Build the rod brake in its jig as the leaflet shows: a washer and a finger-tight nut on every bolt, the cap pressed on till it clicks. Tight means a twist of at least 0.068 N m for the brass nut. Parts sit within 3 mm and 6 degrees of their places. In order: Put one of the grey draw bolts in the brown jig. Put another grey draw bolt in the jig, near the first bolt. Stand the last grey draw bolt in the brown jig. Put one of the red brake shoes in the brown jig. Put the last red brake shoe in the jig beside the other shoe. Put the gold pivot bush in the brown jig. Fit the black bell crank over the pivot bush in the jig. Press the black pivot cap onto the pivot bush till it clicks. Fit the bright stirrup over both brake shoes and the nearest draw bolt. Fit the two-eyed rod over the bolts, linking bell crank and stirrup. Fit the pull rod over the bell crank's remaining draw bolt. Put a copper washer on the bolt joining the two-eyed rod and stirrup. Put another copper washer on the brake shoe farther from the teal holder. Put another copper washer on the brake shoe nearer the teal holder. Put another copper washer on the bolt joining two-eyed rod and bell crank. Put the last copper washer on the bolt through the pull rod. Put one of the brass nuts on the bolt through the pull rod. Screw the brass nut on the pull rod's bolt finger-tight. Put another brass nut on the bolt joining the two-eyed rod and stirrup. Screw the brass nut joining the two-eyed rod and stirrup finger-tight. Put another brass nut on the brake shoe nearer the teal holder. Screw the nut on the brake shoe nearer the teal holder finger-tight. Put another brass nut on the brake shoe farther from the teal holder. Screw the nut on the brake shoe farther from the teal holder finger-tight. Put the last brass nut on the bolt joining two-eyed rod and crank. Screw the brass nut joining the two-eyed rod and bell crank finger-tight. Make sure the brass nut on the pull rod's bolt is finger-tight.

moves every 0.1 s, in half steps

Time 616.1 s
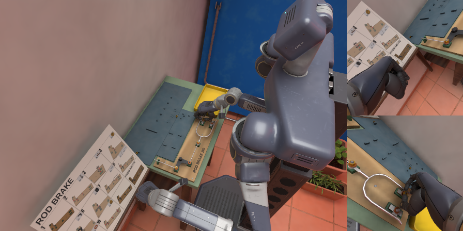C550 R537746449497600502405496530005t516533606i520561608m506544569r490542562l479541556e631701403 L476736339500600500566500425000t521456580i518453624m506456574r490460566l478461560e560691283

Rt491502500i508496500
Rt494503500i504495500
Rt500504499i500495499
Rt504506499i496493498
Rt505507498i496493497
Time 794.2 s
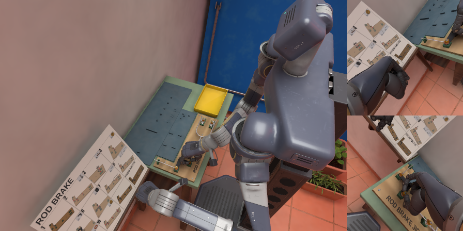C550 R516745385497600500401497510000t510536607i524554609m506545570r490542562l479540556e587719444 L476736339500600500566500425000t521456580i518453624m506456574r490460566l478461560e560691283

Rt505504498
Rt506504497i497496497
Ri497496497
Rt505504497i497496497
Rt504505497
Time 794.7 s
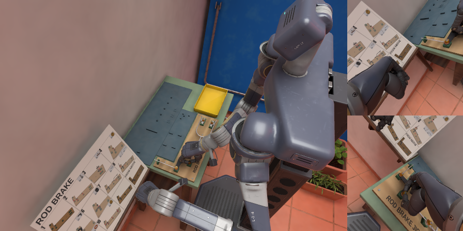C550 R516745385497600500401497510000t516535607i520556609m506545570r490542562l479540556e587719444 L476736339500600500566500425000t521456580i518453624m506456574r490460566l478461560e560691283

Rt504505497
Rt502499500i500501500
Rt502498500i500504500
Rt501497500
Rt498498499i502503499
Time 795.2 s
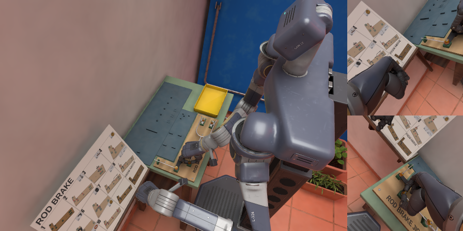C550 R516745385497600500401497510003t518534606i519558609m506545570r490542562l479540556e587719444 L476736339500600500566500425000t521456580i518453624m506456574r490460566l478461560e560691283

Rt493500500i505500500
Rt490502500i508498500
Rt491503500i507497500
Rt496503500i503496500
Rt501505499i498494498
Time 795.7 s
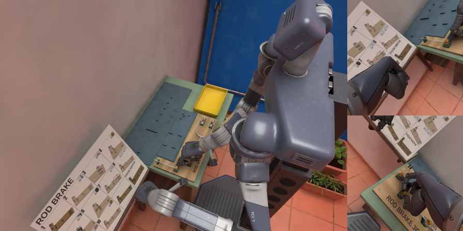C550 R516745385497600500401497510001t508535606i527557608m506545570r490542562l479540556e587719444 L476736339500600500566500425000t521456580i518453624m506456574r490460566l478461560e560691283

Rt505507499i496492498
Rt505505499
Rt505504499
Rt505504498i497496497
Rt505504498i496497497
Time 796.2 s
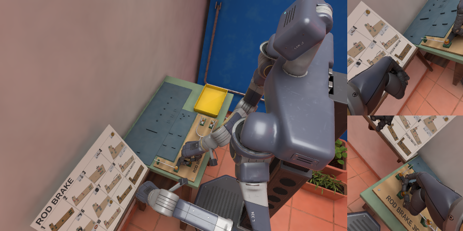C550 R516745385497600500401497510000t510537607i525553609m506545570r490542562l479540556e587719444 L476736339500600500566500425000t521456580i518453624m506456574r490460566l478461560e560691283

Rt506504498
Rt506504497i496496497
Rt506504497i497496497
Rt505505497
Rt504505498
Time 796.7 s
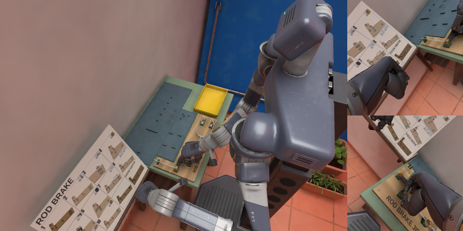C550 R516745385497600500401497510000t516535606i519556608m506545570r490542562l479540556e587719444 L476736339500600500566500425000t521456580i518453624m506456574r490460566l478461560e560691283

Rt502500500i499500500
Rt501499500i499503500
Rt501498499i499505499
Rt500498499i501504499
Rt496499500i505501500
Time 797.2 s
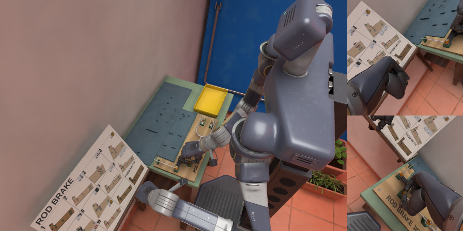C550 R516745385497600500401497510003t518533606i518559608m506545570r490542562l479540556e587719444 L476736339500600500566500425000t521456580i518453624m506456574r490460566l478461560e560691283

Rt492501500i508498500
Rt490502500i508496500
Rt493503500i504496500
Rt499504500i500495500
Rt504506499i497493498
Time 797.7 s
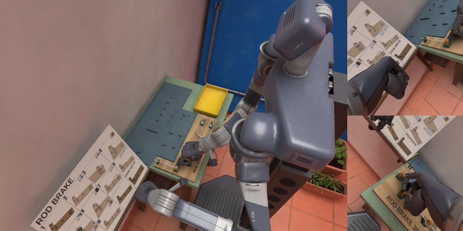C550 R516745385497600500401497510000t508535606i527556608m506545570r490542562l479540556e587719444 L476736339500600500566500425000t521456580i518453624m506456574r490460566l478461560e560691283

Rt506507499i496493498
Rt505504499
hold
Rt505504498i496496497
Rt506504497i496497497
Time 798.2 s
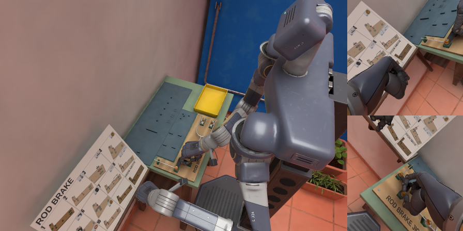C550 R516745385497600500401497510000t511536607i525553609m506545570r490542562l479540556e587719444 L476736339500600500566500425000t521456580i518453624m506456574r490460566l478461560e560691283

Ri496497497
Rt506504497i497496497
R503500501t505505497i497496497
Rt505505497
Rt504505498
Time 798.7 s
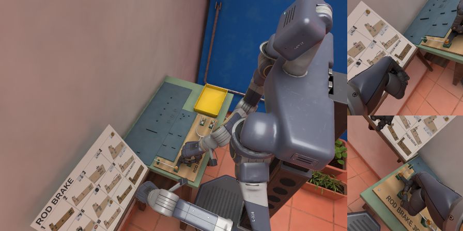C550 R516745385497600500401497510000t517535606i519556608m506545570r490542562l479540556e587719444 L476736339500600500566500425000t521456580i518453624m506456574r490460566l478461560e560691283

Rt502499500i500501500
Rt501498500i499504500
Ri500505500
Rt497499499i503503499
Rt493500500i507500500
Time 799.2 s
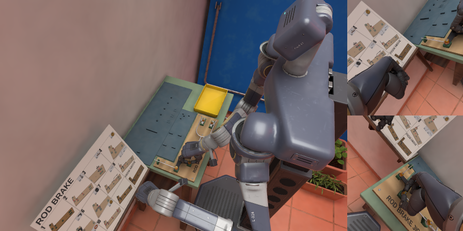C550 R516745385497600500401497510004t518533606i519560608m506545570r490542562l479540556e587719444 L476736339500600500566500425000t521456580i518453624m506456574r490460566l478461560e560691283

Rt490501500i509497500
Rt492502500i506496500
Rt497503499i502495499
Rt502506499i498494498
Rt505507499i496493498
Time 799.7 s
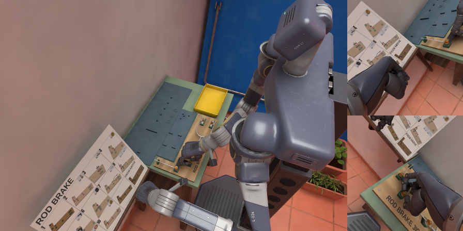C550 R516745385497600500401497510000t508535606i527555608m506545570r490542562l479540556e587719444 L476736339500600500566500425000t521456580i518453624m506456574r490460566l478461560e560691283

Ri496495499
Rt505504499
Ri497496498
Rt506504498
Ri497496497
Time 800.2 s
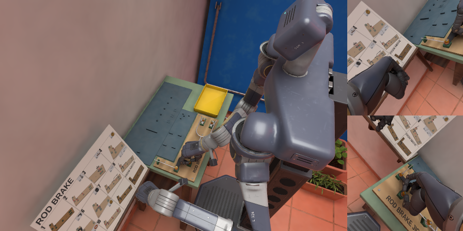C550 R516745385497600500401497510000t511536607i524554609m506545570r490542562l479540556e587719444 L476736339500600500566500425000t521456580i518453624m506456574r490460566l478461560e560691283

Rt506504497i496496497
Rt506504497i496496497
hold
Rt504505497i499496497
Rt502500500i499501500
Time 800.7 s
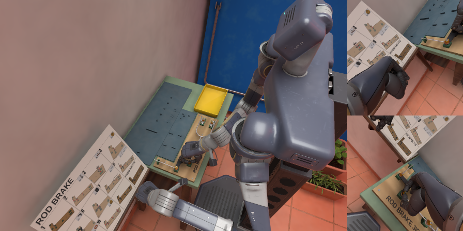C550 R516745385497600500401497510000t517535606i519555608m506545570r490542562l479540556e587719444 L476736339500600500566500425000t521456580i518453624m506456574r490460566l478461560e560691283

Rt501499500i499504500
Rt501498500i499505500
Rt499498499i502503499
Rt495499500i505501500
Rt491501500i508498500
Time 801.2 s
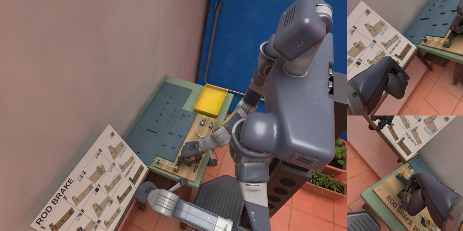C550 R516745385497600500401497510005t516532606i520560608m506545570r490542562l479540556e587719444 L476736339500600500566500425000t521456580i518453624m506456574r490460566l478461560e560691283

Rt491502500i508496500
Rt495503500i504495500
Rt500505499i499494499
Rt504507499i496493498
Rt505507499i496494498
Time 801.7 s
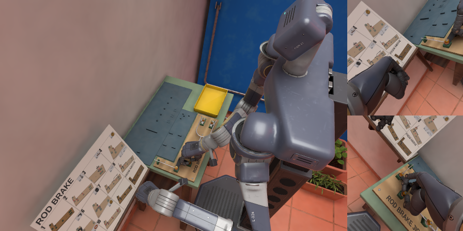C550 R516745385497600500401497510000t509536606i526554608m506545570r490542562l479540556e587719444 L476736339500600500566500425000t521456580i518453624m506456574r490460566l478461560e560691283

Rt505504499
Ri497496498
Rt506503498
Ri496497497
Rt506504497
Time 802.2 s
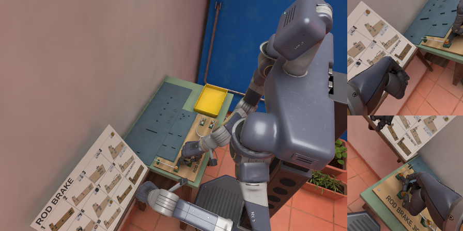C550 R516745385497600500401497510000t512536607i524554609m506545570r490542562l479540556e587719444 L476736339500600500566500425000t521456580i518453624m506456574r490460566l478461560e560691283

Rt506505497i496496497
Rt505505497i497496497
Rt505505498
hold
Rt502499500i500502500
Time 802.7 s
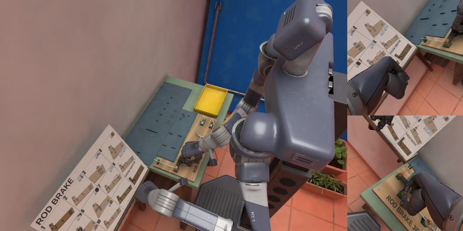C550 R516745385497600500401497510000t518535607i519556608m506545570r490542562l479540556e588719444 L476736339500600500566500425000t521456580i518453624m506456574r490460566l478461560e560691283

Rt501498499i500505500
Rt499498499
Rt496499500i504502500
Rt492500500i507499500
Rt490501500i508496499
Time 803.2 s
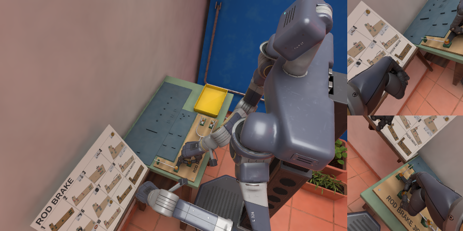C550 R516745385497600500401497510004t515533606i522560608m506545570r490542562l479540556e587719444 L476736339500600500566500425000t521456580i518453624m506456574r490460566l478461560e560691283

Rt493502500
Rt498504500i501495499
R503500501t503506499i497494499
Rt505507498i496493498
Rt505505499
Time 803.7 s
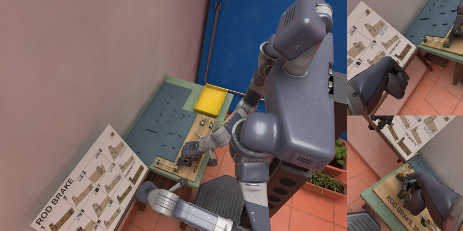C550 R516745385497600500401497510000t509537606i525553608m506545570r490542562l479540556e588719444 L476736339500600500566500425000t521456580i518453624m506456574r490460566l478461560e560691283

Rt505504499i497496498
hold
Rt505503498i496496498
Rt506504497
Rt506504497i496496497
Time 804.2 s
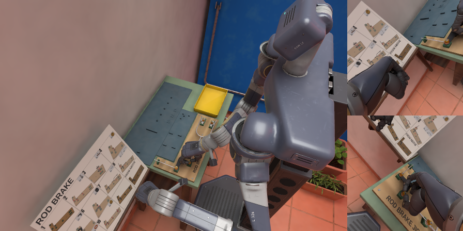C550 R516745385497600500401497510000t513535607i522555609m506545570r490542562l479540556e587719444 L476736339500600500566500425000t521456580i518453624m506456574r490460566l478461560e560691283

Rt506505497
hold
Rt504505498
Rt502499500i500501500
Rt501498499i499504499
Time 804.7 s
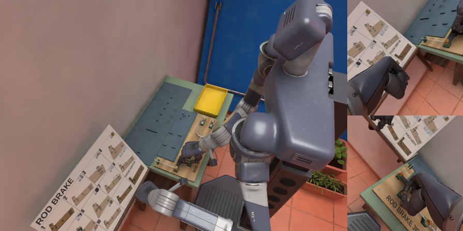C550 R516745385497600500401497510001t518534607i519556608m506545570r490542562l479540556e588719444 L476736339500600500566500425000t521456580i518453624m506456574r490460566l478461560e560691283

Ri499505499
Rt498499500i502503500
Rt494500500i506500500
Rt491501500i509497500
Rt491502500
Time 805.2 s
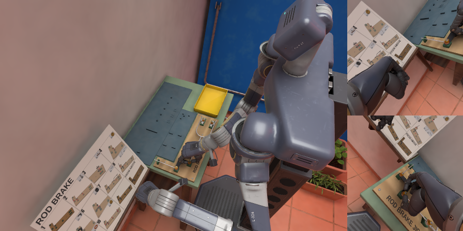C550 R516745385497600500401497510004t513533606i524559608m506545570r490542562l479540556e588719444 L476736339500600500566500425000t521456580i518453624m506456574r490460566l478461560e560691283

Rt496503500i503496500
Rt501505499i498494499
Rt505507499i496493499
Rt505505499i496494498
hold
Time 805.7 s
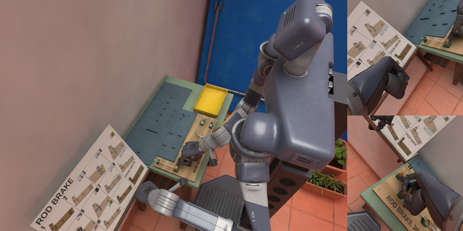C550 R516745385497600500401497510000t510537606i525553608m506545570r490542562l479540556e588719444 L476736339500600500566500425000t521456580i518453624m506456574r490460566l478461560e560691283

Rt505504498
Rt505504498i497496497
Rt506504498
Rt506504498i496496497
Rt506504497
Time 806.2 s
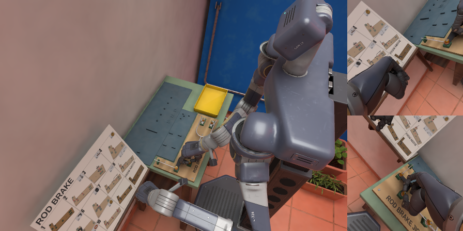C550 R516745385497600500401497510000t514535607i523555609m506545570r490542562l479540556e587719444 L476736339500600500566500425000t521456580i518453624m506456574r490460566l478461560e560691283

Rt505505497i497496497
Rt504505497
Rt502500500i499500500
Rt502499500i499503500
Rt501498500i499505500
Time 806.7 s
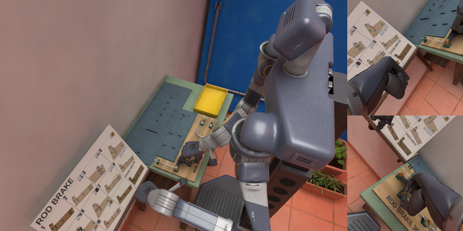C550 R516745385497600500401497510001t518534607i519556609m506545570r490542562l479540556e588719444 L476736339500600500566500425000t521456580i518453624m506456574r490460566l478461560e560691283

Rt499498499i500504499
Rt495499499i504502499
Rt492501500i508498500
Rt491502500i509496500
Rt494503500i505496500
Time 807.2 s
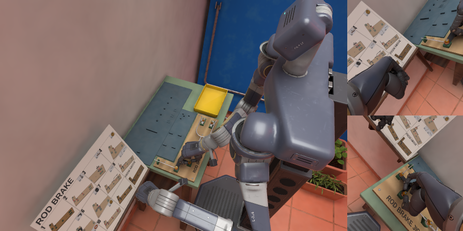C550 R516745385497600500401497510003t511533606i526558608m506545570r490542562l479540556e588719444 L476736339500600500566500425000t521456580i518453624m506456574r490460566l478461560e560691283

Rt499504500i500495499
Rt503506499i496493498
Rt505507499i496493498
Rt505504499
Ri497496498
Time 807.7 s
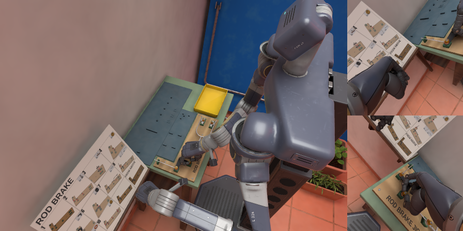C550 R516745385497600500401497510000t510537607i526553608m506545570r490542562l479540556e588719444 L476736339500600500566500425000t521456580i518453624m506456574r490460566l478461560e560691283

Rt505504498
Rt506504498i496497498
Rt506504497
Rt506504497i496496497
Rt505505497i497496497
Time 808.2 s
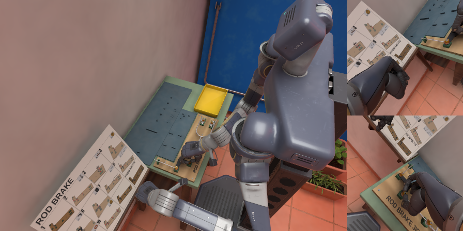C550 R516745385497600500401497510000t514535607i522555609m506545570r490542562l479540556e587719444 L476736339500600500566500425000t521456580i518453624m506456574r490460566l478461560e560691283

Rt505505497
hold
Rt502499500i500501500
Rt501498500i499504500
Ri500505500
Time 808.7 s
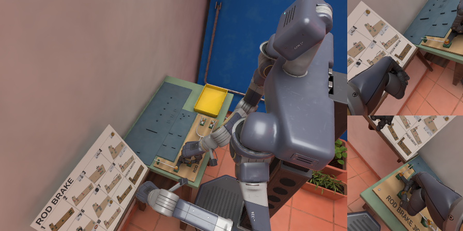C550 R516745385497600500401497510002t518534606i519557608m506545570r490542562l479540556e588719444 L476736339500600500566500425000t521456580i518453624m506456574r490460566l478461560e560691283

Rt497499500i503503500
Rt493500500i507500500
Rt490501500i509497500
Rt492502500i506496500
Rt497503500i502495499
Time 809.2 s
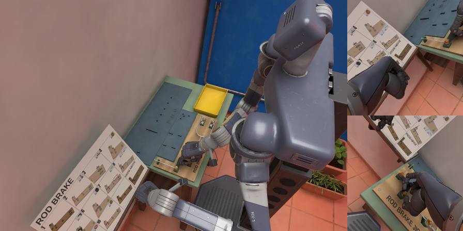C550 R516745385497600500401497510002t509534606i527558608m506545570r490542562l479540556e588719444 L476736339500600500566500425000t521456580i518453624m506456574r490460566l478461560e560691283

Rt502506499i497494498
Rt505507498i496493497
Rt505505499i496495498
hold
Rt505504498
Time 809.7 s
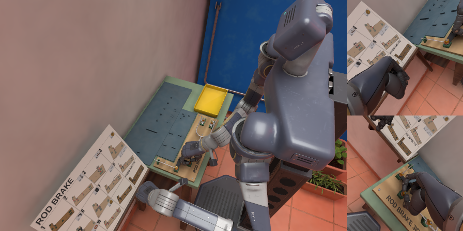C550 R516745385497600500401497510000t510537607i525554608m506545570r490542562l479540556e588719444 L476736339500600500566500425000t521456580i518453624m506456574r490460566l478461560e560691283

Rt505504498i497496498
Rt506504497i497496497
Rt506504497i496496497
Rt506504497
hold
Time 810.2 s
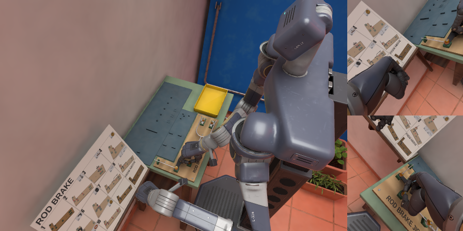C550 R516745385497600500401497510000t516535607i520555608m506545570r490542562l479540556e587719444 L476736339500600500566500425000t521456580i518453624m506456574r490460566l478461560e560691283

Rt504505498i499496498
Rt502500500i499501500
Rt502499500i499504500
Rt501498499i499505499
Rt498498499i501503499
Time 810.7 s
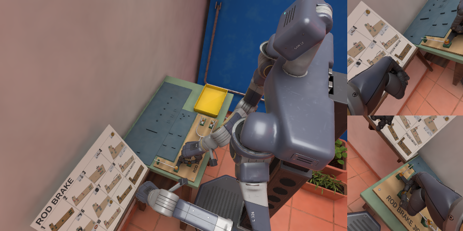C550 R516745385497600500401497510003t519533606i518559608m506545570r490542562l479540556e588719444 L476736339500600500566500425000t521456580i518453624m506456574r490460566l478461560e560691283

Rt494499500i505501500
Rt491501500i508498500
Rt491502500i508496500
Rt495503500i504495500
Rt500505499i499494499
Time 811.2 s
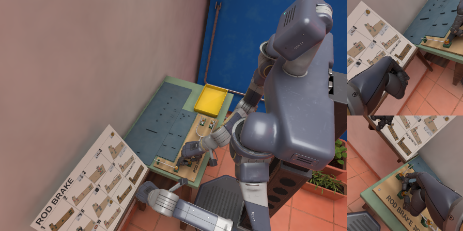C550 R516745385497600500401497510001t508534606i528556608m506545570r490542562l479540556e588719444 L476736339500600500566500425000t521456580i518453624m506456574r490460566l478461560e560691283

Rt504507499i496493498
Rt505507499i496494498
Rt505504499
Ri497496498
Rt506503498
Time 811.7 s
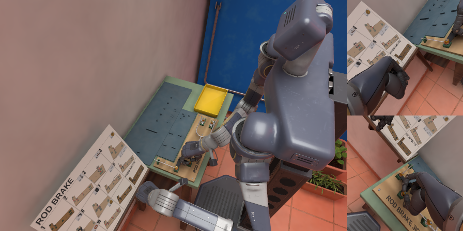C550 R516745385497600500401497510000t510537607i525553608m506545570r490542562l479540556e587719444 L476736339500600500566500425000t521456580i518453624m506456574r490460566l478461560e560691283

Ri496496498
Rt506504497i496497497
Rt506505497
Ri497496497
Rt505505498
